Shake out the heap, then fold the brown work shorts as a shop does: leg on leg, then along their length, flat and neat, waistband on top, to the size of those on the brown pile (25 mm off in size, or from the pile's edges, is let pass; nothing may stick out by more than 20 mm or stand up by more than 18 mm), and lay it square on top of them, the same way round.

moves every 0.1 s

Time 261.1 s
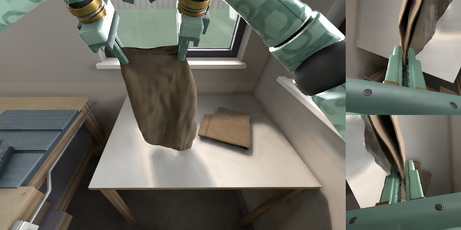C542 R503538354487591539498460592008e565527305 L466541352522589539502540408005e399524294 E500542

R500497518 L499496517e509504506
R500497518 L498496517502500500500
R500499518501500500500 L498498517
R500496518502500500500 L498495518
R500499515 L498498516
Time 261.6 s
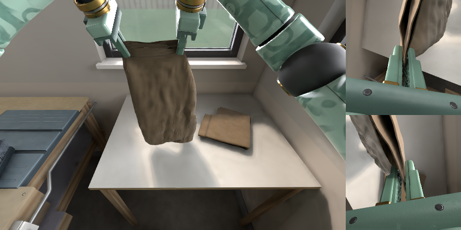C542 R502537364487591540499459591008e558527305 L465540362522589540502541409005e405526297 E500542

R501506506 L499506506
R501515496500500500500 L499515495500500500500
R501520491 L500520490
R500521488499500500500 L500521488499500500500
R501519484 L499521483
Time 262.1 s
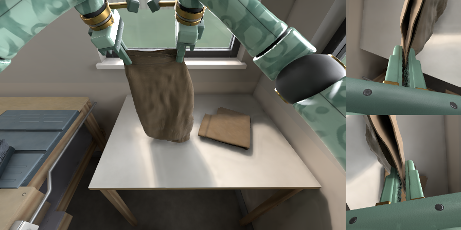C542 R502544363487591540499460591008e561533306 L465547361522589540502541409005e402530297 E500542

R500518478499500500500 L499520477498500500500
R500517475498500499500 L499518474
R500518474 L500518474498500500500
R500518474498500500500 L500518474498500500500
R500518475 L500518475497500500500
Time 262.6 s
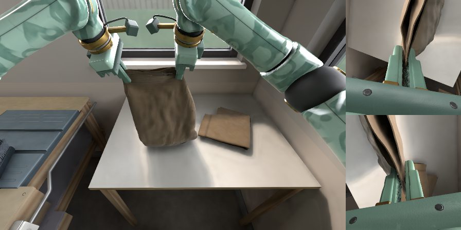C542 R502554352487592538498462592008e568538306 L465557350522590538502538408005e395535293 E500542

R500515474497501500500 L500515475497500500500
R500512474496500500500 L499512474497500500500
R500509474496500500500e507503499 L499510474497500500500
R500509474497500500500e506503499 L500510475497500500500
R500509475497500500500 L500510476496500500500
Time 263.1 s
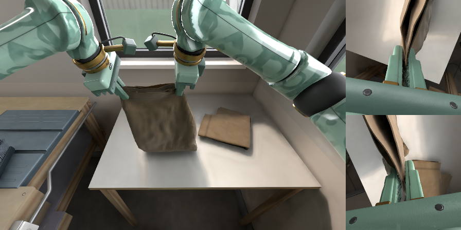C542 R502560339487593533499466594008e573540305 L465564337522592534502534406005e389536289 E500542

R500509476497500500500 L500509475496501500500
R500509475496500500500 L499510475497501500500
R499508475496500500500 L499509475497500500500
R499508476496500500500 L499508476496500500500
R499506477496500500500 L500507478495500500500
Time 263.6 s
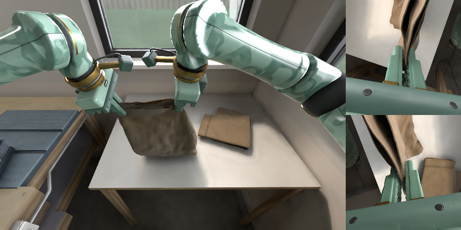C542 R502566327487595528499472596008e577539305 L464568325523593528502529404005e385537286 E500542

R500506478495500500500 L500508478495500500500
R500506478494500500500 L500507478495500500500
R499506477495501500500e501502500 L500507477494500500500
R499506478495501500500e500502500 L500506479495501500500
R500504486 L499504486
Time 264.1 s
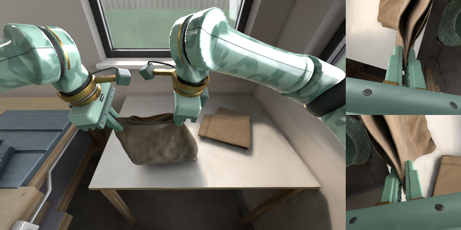C542 R501569315488597520500480598007e577539304 L464572313523595520501520402005e383537284 E500542

L499501494498500500500
L500500499
R500499500
hold
hold
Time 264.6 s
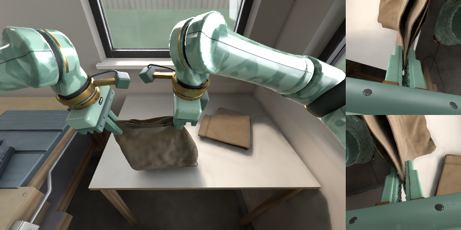C542 R501570314488597519500481598008e577539304 L464573312523596518501518402005e382537283 E500542

hold
R499499499
hold
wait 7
R500499495499499501500 L500499495499500501500
R500500491498499502500 L500499491499500502500
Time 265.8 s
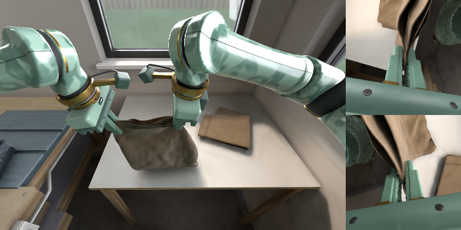C542 R501570313487597518500482598007e578539304 L464573312522596518501518402005e383537283 E500542

R500501489498500502500 L500499489498501503500
R501502489498500502500 L500501489
R501508489497500501500 L500507489497500502500
R500515489496500501500 L500513489496500502500
R500519489497500501500 L501517489496500501500
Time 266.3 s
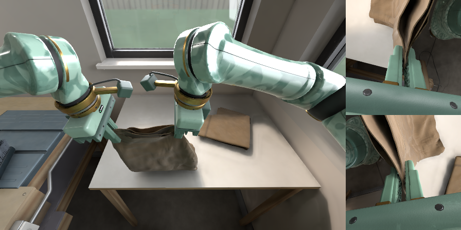C542 R501574308484598514500486599007e579542304 L464576306519597514499514401005e383536284 E500542

R501519490497500501500 L501518490496500501500
R501518489497500501500e503520498 L501517489497500501500e500512502
R501517489497500501500 L501516489497500501500
R501511493498500501500 L500510493
hold
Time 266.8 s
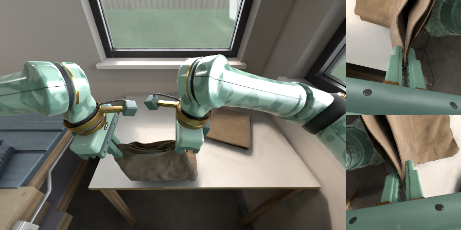C542 R501583303483598509500491600007e581550303 L464584301517598509499509400005e383541284 E500542

hold
hold
hold
hold
hold
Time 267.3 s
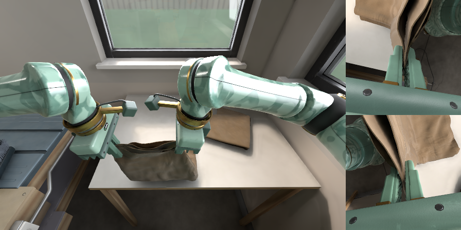C542 R502583303482598509500491600007e581551303 L464584301517598509499509400005e383541284 E500542

hold
hold
hold
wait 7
R500497496499500500500 L500497496498500500500
R500494492498500500500 L501494492
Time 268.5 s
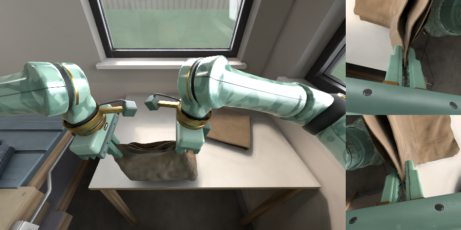C542 R501582303482598508500492600007e581550303 L464584301517598508499508400005e383540284 E500542

R500492490497500500500 L501493490497500500500
R501492489497500500500 L501493489497500500500
R501493490497500499500 L501493490497500500500
R501493491 L501493491497500500500
R500495494498500500500 L500496494
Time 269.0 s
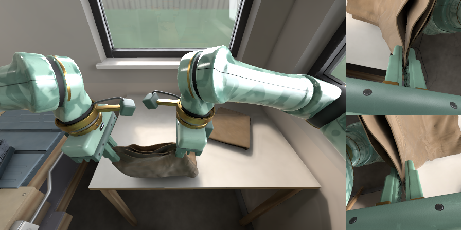C542 R502579298484599504500496600007e580546303 L465580296517598504499504400005e383537284 E500542

hold
hold
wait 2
L500499499
hold
hold
